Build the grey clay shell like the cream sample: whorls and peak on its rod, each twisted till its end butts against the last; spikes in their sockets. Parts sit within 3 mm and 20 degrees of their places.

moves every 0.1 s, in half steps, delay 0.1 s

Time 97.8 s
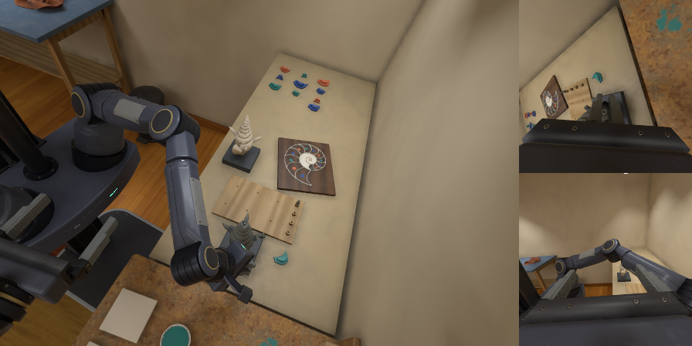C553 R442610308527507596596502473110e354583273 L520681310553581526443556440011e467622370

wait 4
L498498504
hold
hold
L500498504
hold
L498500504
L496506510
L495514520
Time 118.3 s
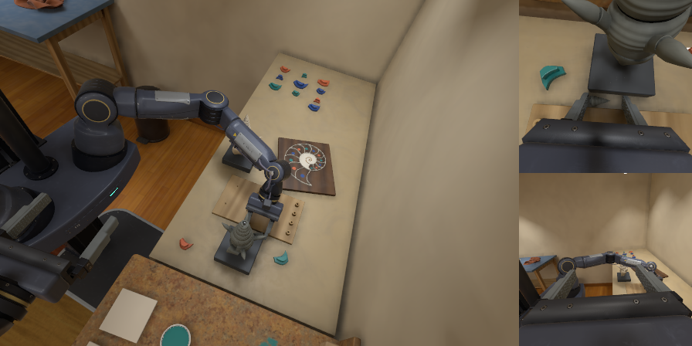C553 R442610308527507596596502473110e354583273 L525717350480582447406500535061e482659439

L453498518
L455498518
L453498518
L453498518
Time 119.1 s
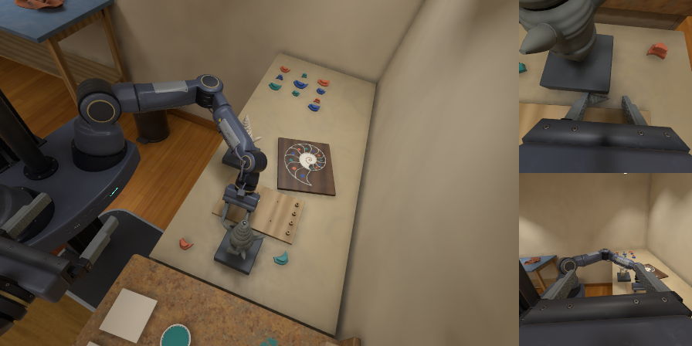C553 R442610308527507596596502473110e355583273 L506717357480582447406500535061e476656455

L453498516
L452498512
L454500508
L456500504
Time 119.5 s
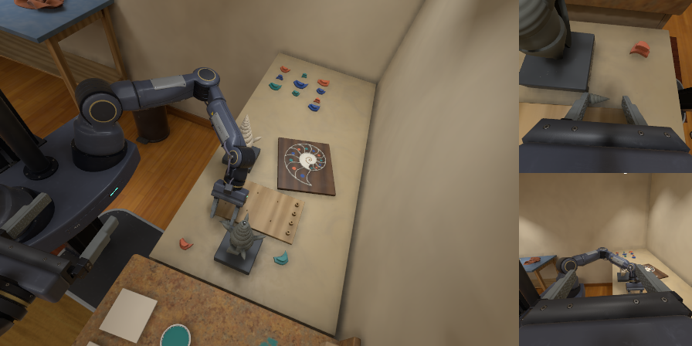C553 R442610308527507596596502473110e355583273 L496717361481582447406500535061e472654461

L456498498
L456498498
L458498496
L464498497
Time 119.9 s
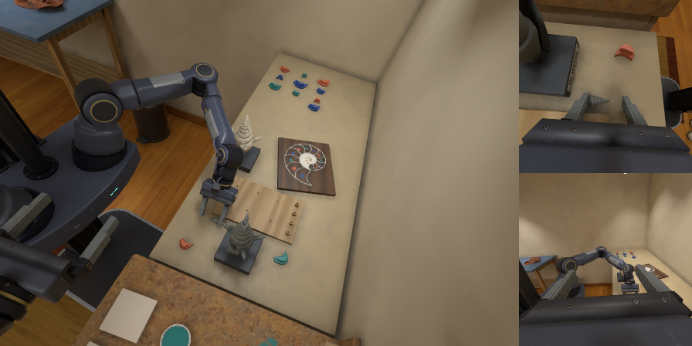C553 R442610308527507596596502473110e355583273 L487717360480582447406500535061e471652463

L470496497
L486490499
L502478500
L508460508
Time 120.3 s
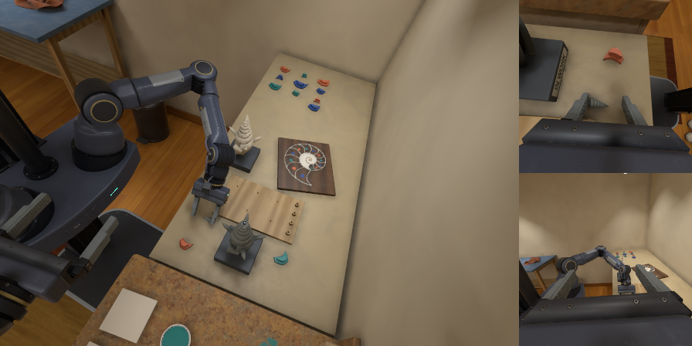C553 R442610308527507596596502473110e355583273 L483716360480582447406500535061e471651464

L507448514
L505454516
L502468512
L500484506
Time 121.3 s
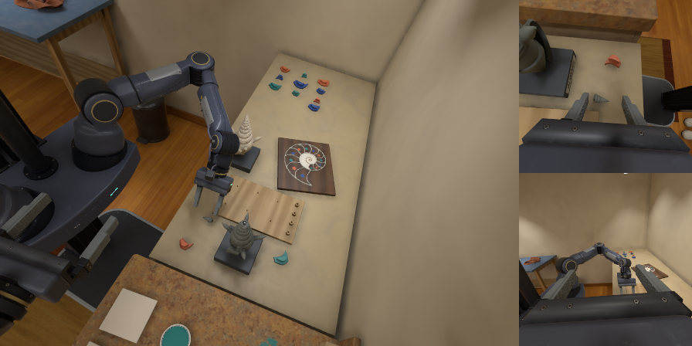C553 R442610308527507596596502473110e355583273 L485705363480582447406500535061e469645466

L498504502511532474500
L498506502517542461490
L498508502518550455500
L498508502518554453496e517468467
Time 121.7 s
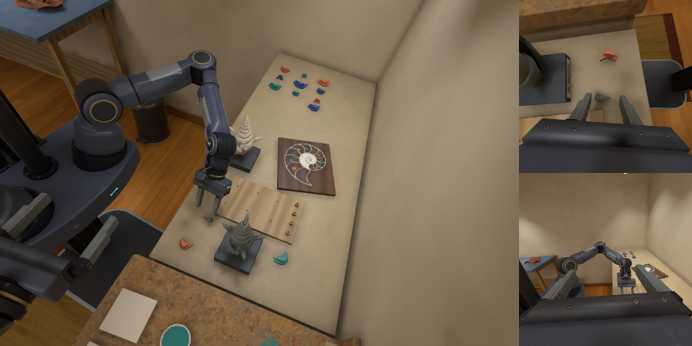C553 R442610308527507596596502473110e355583273 L485707363487590459420515558051e472639461

L500506502518554453500e515470467
L500504502518552453495
L502504502520552453500
L502504500520554453496e511468468
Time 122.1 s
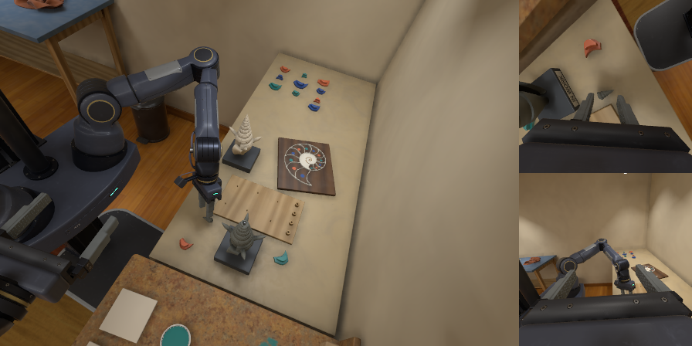C553 R442610308527507596596502473110e355583273 L485708363506596472456527586042e475632454

L502502498518554453500
L502502498518552453495e509478470
L502500498518554453500
L500502498518552453496e509490472
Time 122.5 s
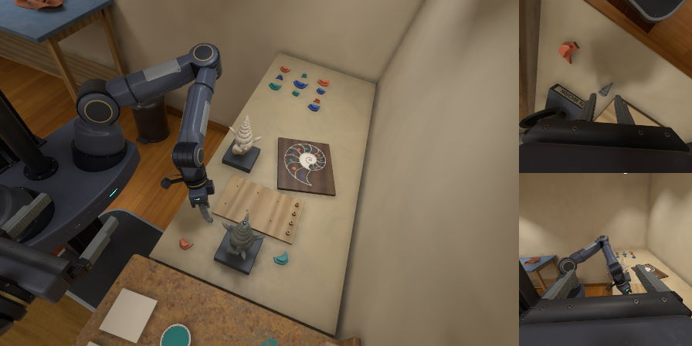C553 R442610308527507596596502473110e355583273 L486709363530593478503522598033e476626448

L500500498518548457500
L500500496517544461500e509500478
L502498496511532472500
L500500498505518484500
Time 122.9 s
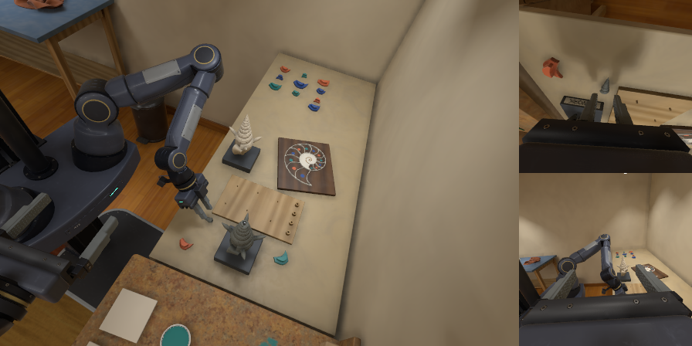C553 R442610308527507596596502473110e355583273 L486709362548584476539504592029e478626443

L498498500504508492500
hold
L498498502500500500500
hold
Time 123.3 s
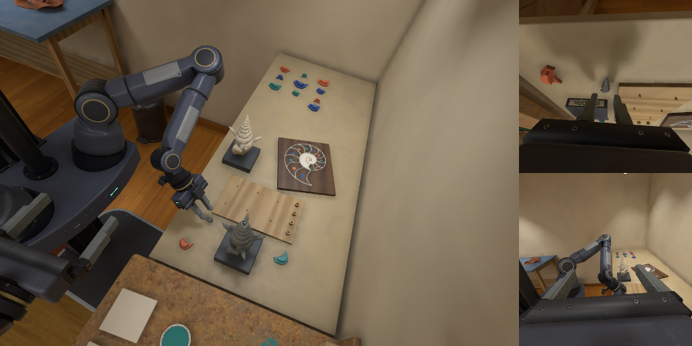C553 R442610308527507596596502473110e355583273 L486709362551582475545500590029e478626443

hold
hold
hold
L504512498
L508524496
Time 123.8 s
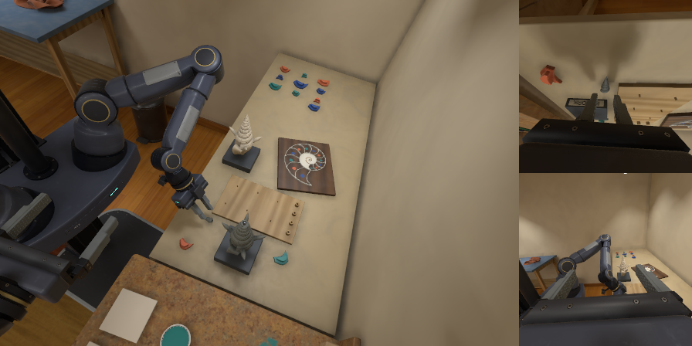C553 R442610308527507596596502473110e355583273 L487709362551582475544500590029e478626443

L508530494
L508530496e510534496
L506526496
L504520498
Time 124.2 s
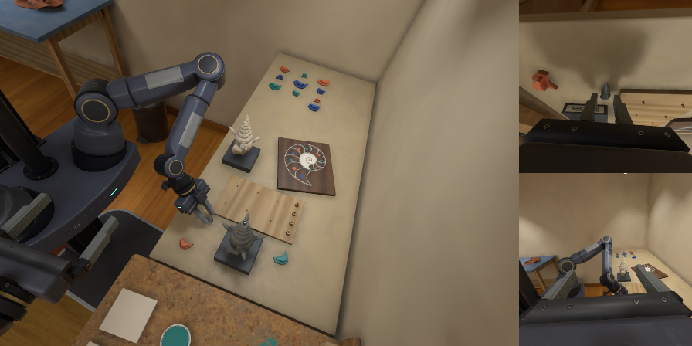C553 R442610308527507596596502473110e355583273 L489716360551582475544500590029e480633441

L502510500
hold
hold
L498498500500500500484
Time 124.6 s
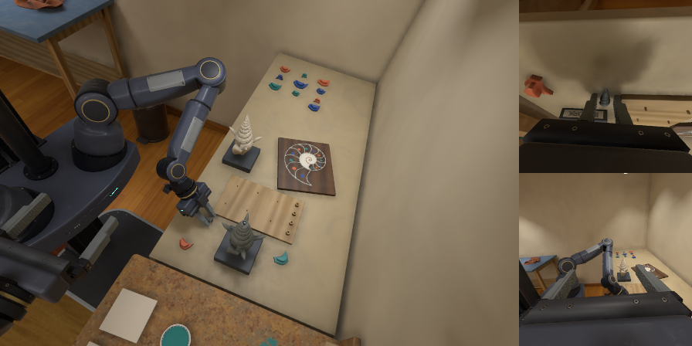C553 R442610308527507596596502473110e355583273 L489718360551582475544500590029e481634441

hold
hold
hold
hold
hold
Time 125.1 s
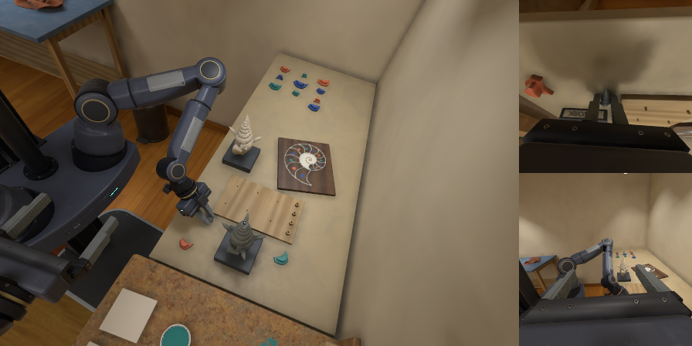C553 R442610308527507596596502473110e355583273 L489718360551582475544500590019e481634441

hold
L500500500500500500493
L500500500500500500504
hold
hold
L498498502
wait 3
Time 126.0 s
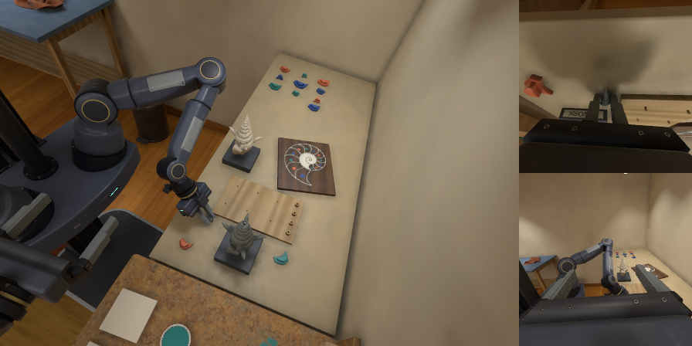C553 R442610308527507596596502473110e355583273 L489718360551582475544500590019e481634441

L498484500
L498468500500498500500
L500458504500490506500e490466502
L502460510498478512500
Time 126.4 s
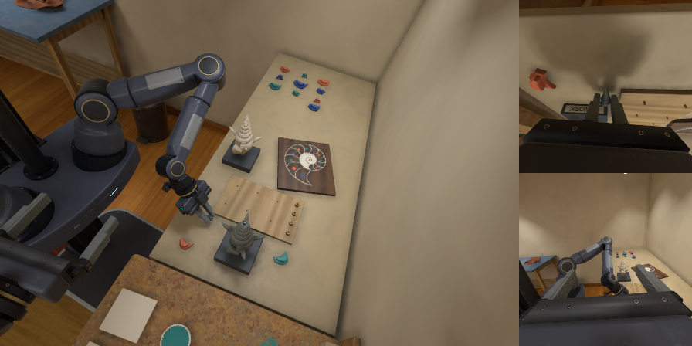C553 R442610308527507596596502473110e355583273 L489713360551583476542501591019e479629441

L503470516499460522500
L501480520501444530500e500480488
L501484522501436536500e502494488
L501484522501432536500e504500494
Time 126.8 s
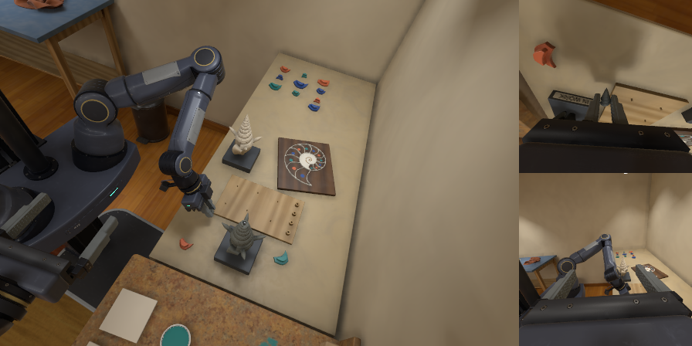C553 R442610308527507596596502473110e355583273 L490708364539592493506505600019e479624440

L501482522499432538500
L499482520497432536500
L499486518491432532500
L499490514485430529500e495518530
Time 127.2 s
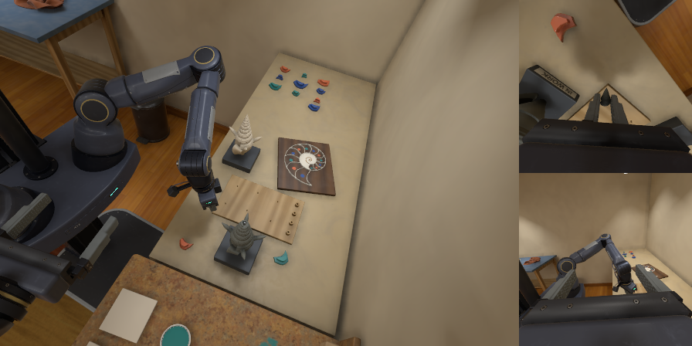C553 R442610308527507596596502473110e355583273 L490705368514599504456503590019e478624441

L502492512477432525500
L504494510473432523500
L504494508473430521500
L504494508473430519500
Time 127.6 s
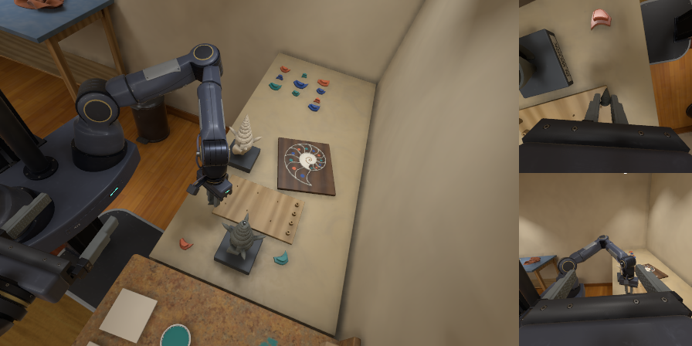C553 R442610308527507596596502473110e354583273 L491703370498599488417504556019e475628451

L506494508473432517500e472516559
L510496508470432513500e468518561
L514498507466430505500e460512564
L516500505466432497500e456502562
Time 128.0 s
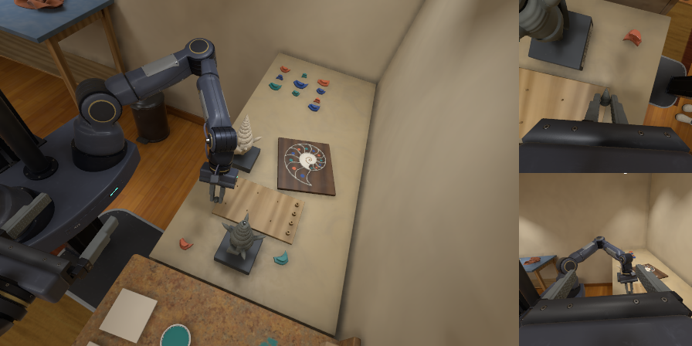C553 R442610308527507596596502473110e355583273 L494703371500594466400503507019e469631464

L518500507466432491500e458496550
L522500509466430489500e462492540
L520500511468434489500e467510537
L518502511468434489500e474552541
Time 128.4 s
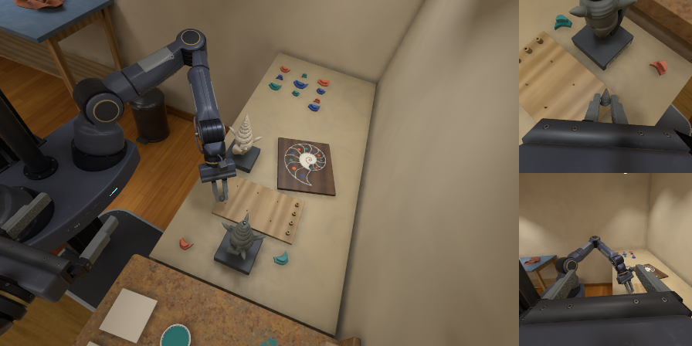C553 R442610308527507596596502473110e355583273 L498703373527583451409505458019e461630473

L518504511471436487500e483596535
Re500500500 L523504513475438483500e489624524
L525506519481436477500e494644506
L525508523485432471500e503654478
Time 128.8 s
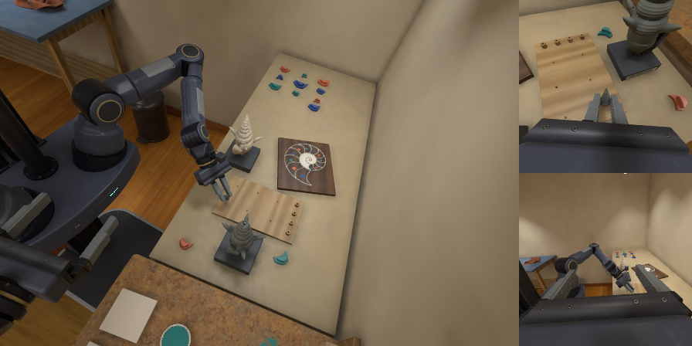C553 R442610308527507596596502473110e355583273 L503705376558569456437503422019e458654479

L525510523489428466500e514654451
L523510525489428466500
L517510525491432470500
L513510524491440474500
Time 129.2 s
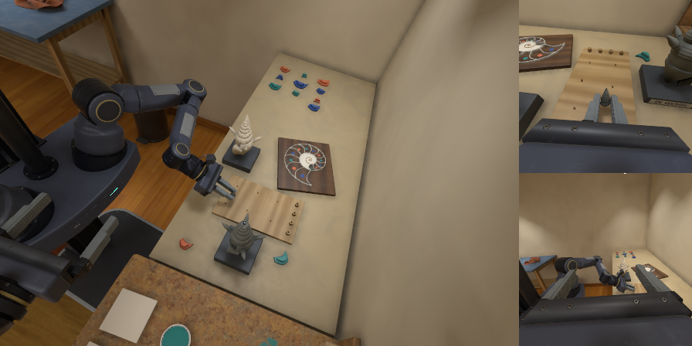C553 R442610308527507596596502473110e355583273 L508707381586549487483503401019e460682467

L509508520495452478500
L505506514497466484500
L502502508500482492500
L500502504
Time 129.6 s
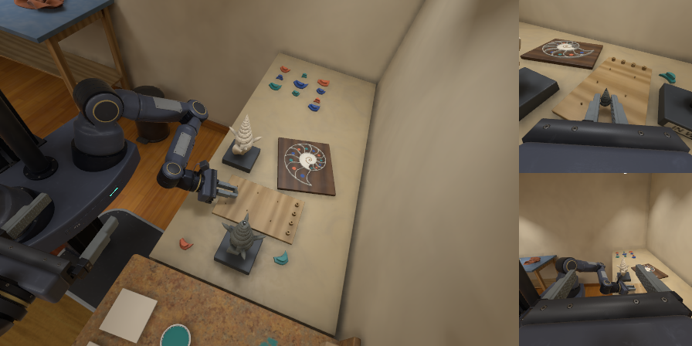C553 R442610308527507596596502473110e355583273 L509708384592539508509499400019e462691457

hold
hold
hold
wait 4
L498510500
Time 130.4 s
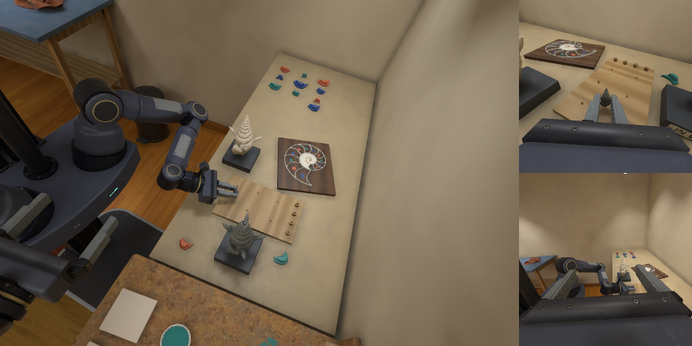C553 R442610308527507596596502473110e355583273 L510708384592539508509500400019e462691457

L498522500
L500528500
L500526500
L498514500
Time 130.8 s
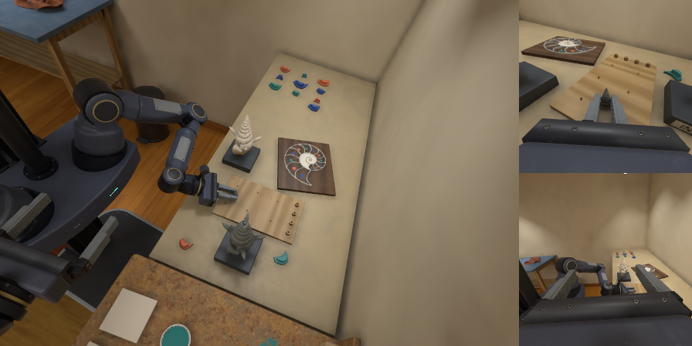C553 R442610308527507596596502473110e355583273 L510714384592539508509500400019e461693457

L496504500500500500514
L498498500500500500511
hold
hold
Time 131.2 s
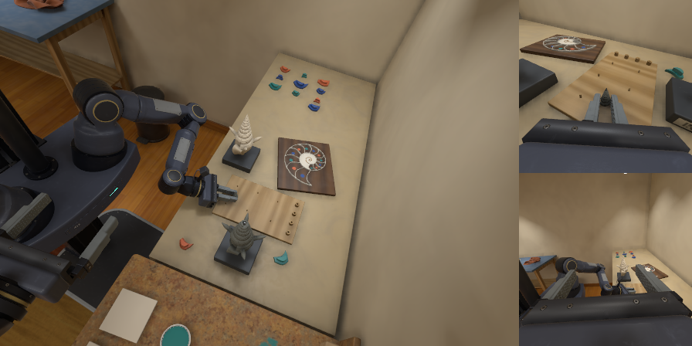C553 R442610308527507596596502473110e355583273 L510714384592539508509500400023e460693457

hold
hold
hold
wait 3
L492484500
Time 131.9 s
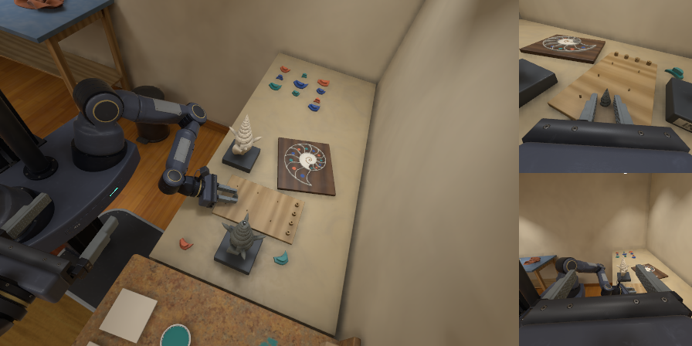C553 R442610308527507596596502473110e355583273 L510714384592539508509500400030e460693457

L486468499
L478448497500502502500
L476436497504506504500
L482448497510520508500
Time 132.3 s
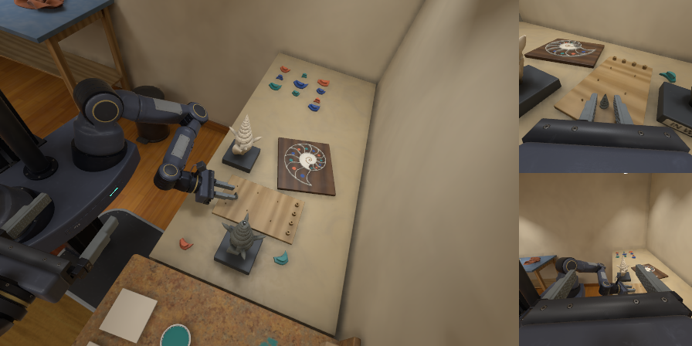C553 R442610308527507596596502473110e355583273 L506705383591540507507501400030e463690456

L492470496518534511500
L502488496525546517500
L506498496529556521500
L506502496531562525500
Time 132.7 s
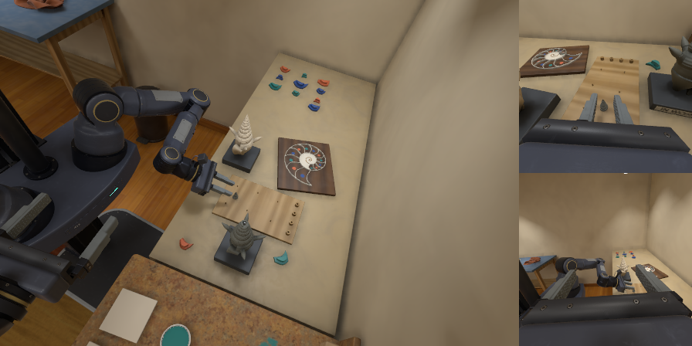C553 R442610308527507596596502473110e355583273 L506701382585551487475517405030e463676468

L502504496531562525503
L502504496531562525500e482380547
L502504498531562525500
L502504500531562525500
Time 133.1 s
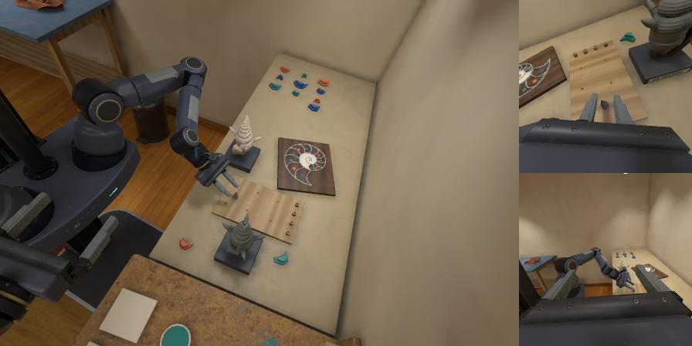C553 R442610308527507596596502473110e355583273 L507703381563570468433529432033e460650477

L502502502531562523500e499376486
L502500504531562523500
L502500504529560523500e513434467
L502498504531560523500
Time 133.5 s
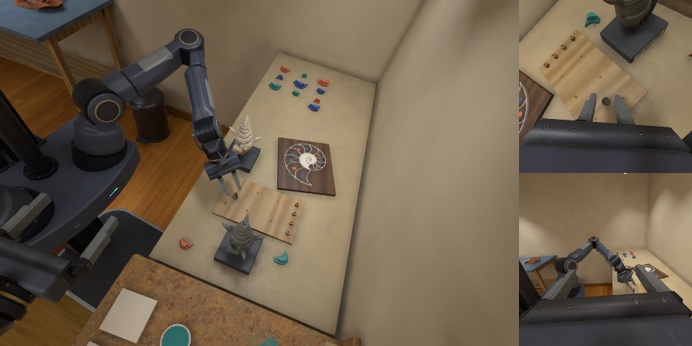C553 R442610308527507596596502473110e355583273 L507703382535586464407527474033e460628473

L500500506531562525500e533502465
L496500506529558523500
L496500506525550521500
L498498506519536515500
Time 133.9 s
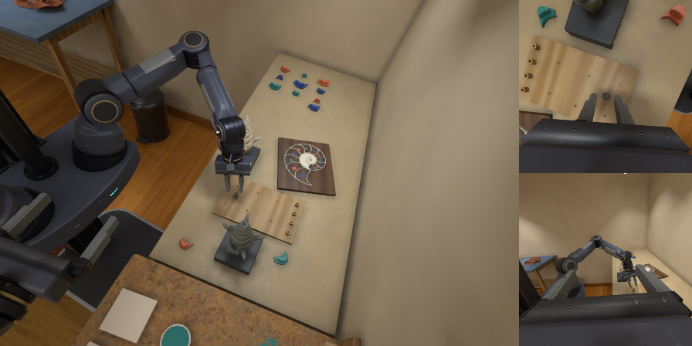C553 R442610308527507596596502473110e355583273 L508703383507596475402512517033e467629465

L498498504512524510500
hold
L498500500502504500500
hold
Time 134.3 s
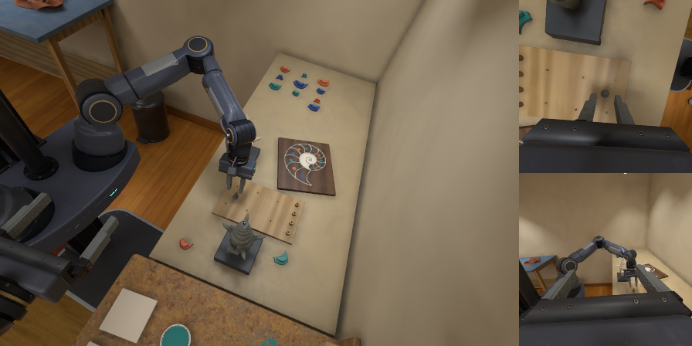C553 R442610308527507596596502473110e355583273 L508703383500598480404506529033e469630462

hold
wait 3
L498512500500498500500
L500526498
L500542494500498500500
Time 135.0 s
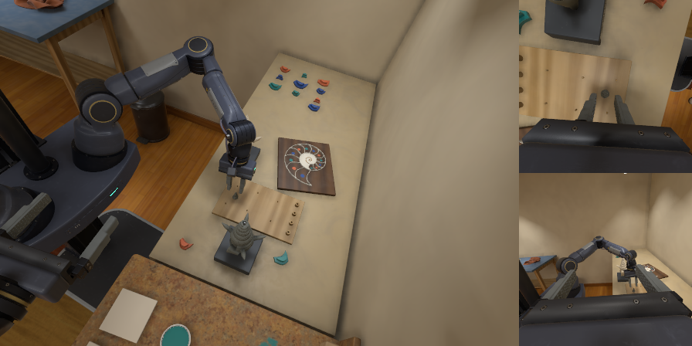C553 R442610308527507596596502473110e355583273 L508705383501598480404506528033e470631462

L500548492500498498500
L500542494
L500528496
L500514500e504518500
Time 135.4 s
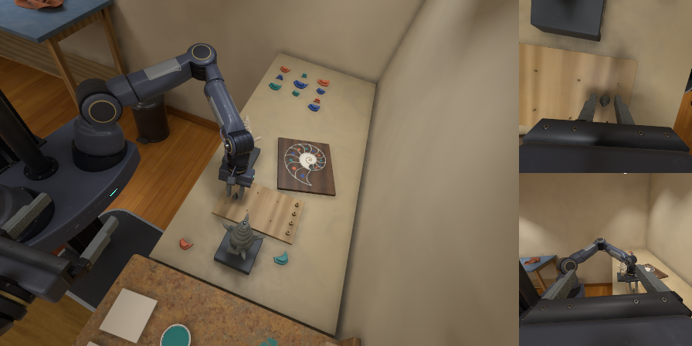C553 R442610308527507596596502473110e355583273 L508714382501598480404507527033e472635460

L498504500
hold
L498498500500500500483
hold
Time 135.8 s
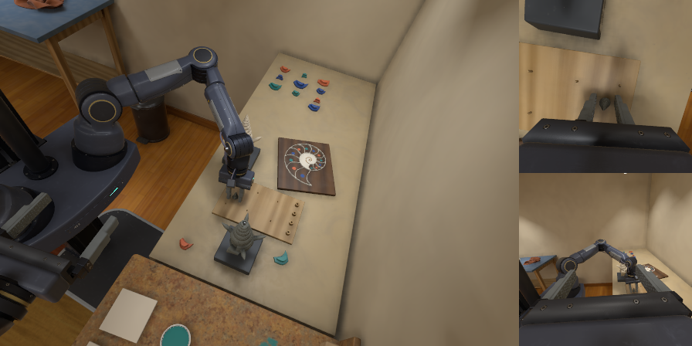C553 R442610308527507596596502473110e355583273 L508716382501598480404507527033e472637460

hold
hold
hold
hold
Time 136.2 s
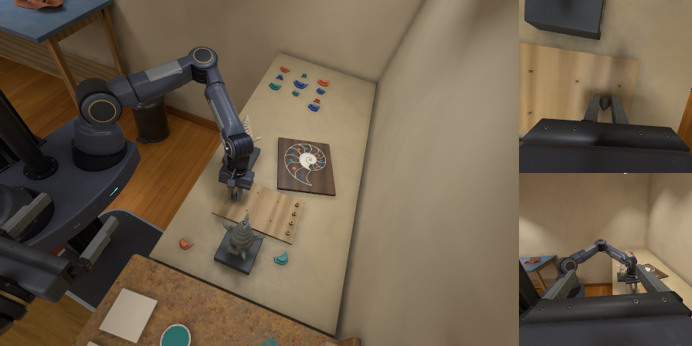C553 R442610308527507596596502473110e355583273 L508716382501598480404507527020e472637460

hold
L498498500500500500494
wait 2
L500480500
L500460498500494500500
L503434482500476500500
L507418462500454500500
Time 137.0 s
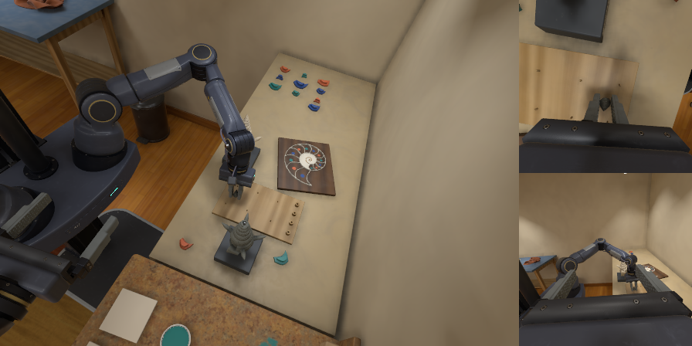C553 R442610308527507596596502473110e355583273 L509708380503598480402507520020e472632459

L510404446500438500500
L510404442500430500500
L510402440500424500500e508440438
L510406440500424500500
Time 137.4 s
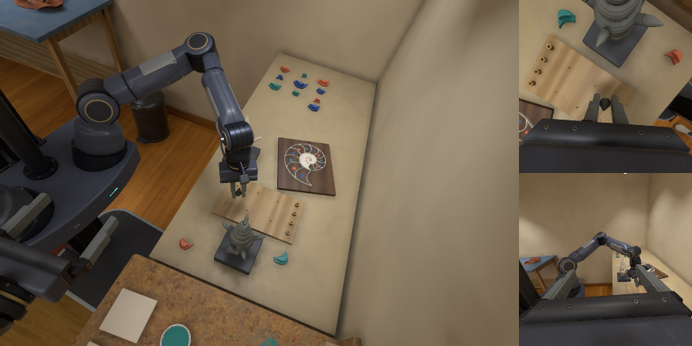C553 R442610308527507596596502473110e355583273 L511688368512598484404507471020e473618449

L512410441500424500500
L512414443500422500500
L508426450500424500500
L506438454500426498500
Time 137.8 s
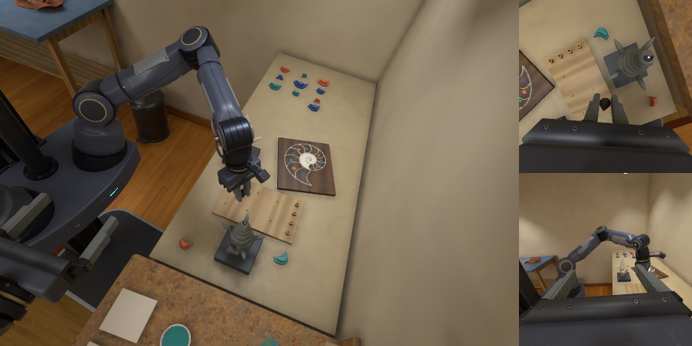C553 R442610308527507596596502473110e355583273 L513671356518598492434506425020e473607433

L506452458500424498500
L507462462500422500500
L505474466500424500500e507500430
L503486470500426500500
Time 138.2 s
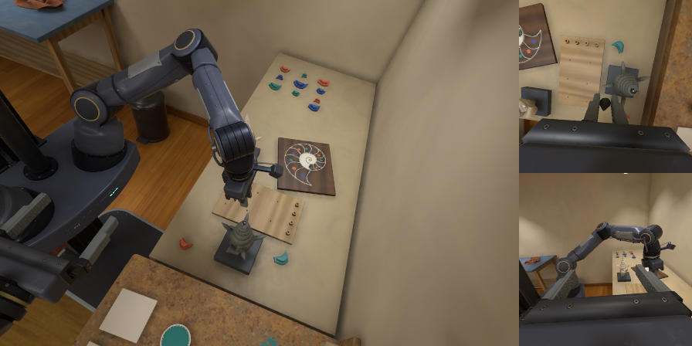C553 R442610308527507596596502473110e355583273 L515663348520598503483507402020e473604419

L501500472500424500500
L501506474500424498500
L501510476500424498500
L501510478500426500500
